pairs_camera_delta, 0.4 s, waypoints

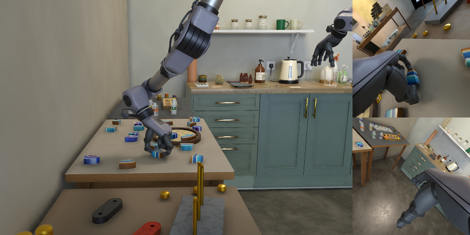R 662 -241 1533, 0 98 20, -30 -19 93, 96, tips 15 -12 123, 26 105 124, 5 106 125, -16 106 122, -40 102 103. L -61 132 1193, 0 98 20, -90 -9 43, 23, tips 15 -20 108, 23 -73 109, 5 -43 71, -11 -40 63, -27 -38 56. Base. Camera 375, 0 -98 -20

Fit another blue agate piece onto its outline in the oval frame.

R: position x=+0 y=+0 z=+0 | L: position x=+9 y=-35 z=+11 rotation rx=+0.0 ry=-2.5 rz=-0.4 grip=-15 thumb thumb_x=+2 thumb_y=-8 thumb_z=-2 index index_x=-1 index_y=+9 index_z=-3 middle middle_x=+0 middle_y=+0 middle_z=-5 ring ring_x=+0 ring_y=-1 ring_z=-5 little little_x=+0 little_y=-1 little_z=-3 | base forward=+0 left=+0 turn_left=+0.0
